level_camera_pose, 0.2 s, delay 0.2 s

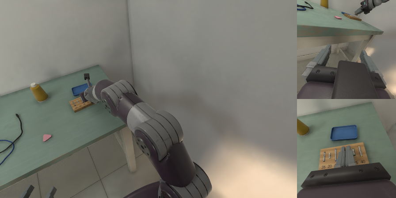R -336 629 635, -46 62 64, 81 0 58, 5. L -433 724 177, 11 14 98, 99 -12 -10, 94. Camera 1480, 0 73 69, 100 0 0
R416657409454562564581500558005 L392681294511514598599488490094

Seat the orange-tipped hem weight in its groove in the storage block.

R415659410454561564581500558000 L392681294511513598599488490094
